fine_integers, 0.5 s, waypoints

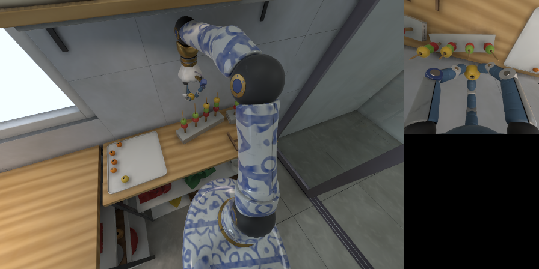R 547 137 260, 0 0 -100, -1 100 0, 27, tips 0 -20 146, 19 11 146, -19 11 146. Base. Camera 13 143 698, 58 -6 -81, -10 -99 0
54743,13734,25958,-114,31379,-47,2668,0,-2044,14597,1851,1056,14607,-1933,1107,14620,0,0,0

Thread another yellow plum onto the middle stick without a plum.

54665,12885,25629,-31,31314,-59,1171,0,-1403,14311,966,577,14220,-1034,574,14234,-16,8,0
